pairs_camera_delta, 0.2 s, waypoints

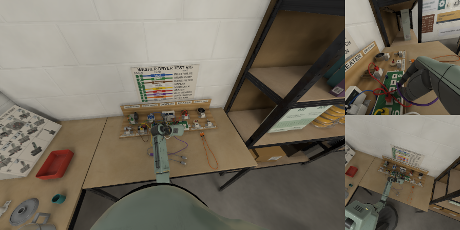R 40 96 925, 1 2 100, 99 12 -2, 2, tips 15 41 149, 22 69 151, 8 54 75, -13 51 67. Base. Head -17 46. Camera 1627, 0 -70 -72

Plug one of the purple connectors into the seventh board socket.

position x=+0 y=-2 z=+2 rotation rx=+0.0 ry=-0.4 rz=+0.4 grip=-2 thumb thumb_x=+5 thumb_y=+16 thumb_z=-5 index index_x=+2 index_y=-15 index_z=-5 middle middle_x=+0 middle_y=+0 middle_z=+1 ring ring_x=+0 ring_y=-1 ring_z=+0 | base forward=+0 left=+0 turn_left=+0.0
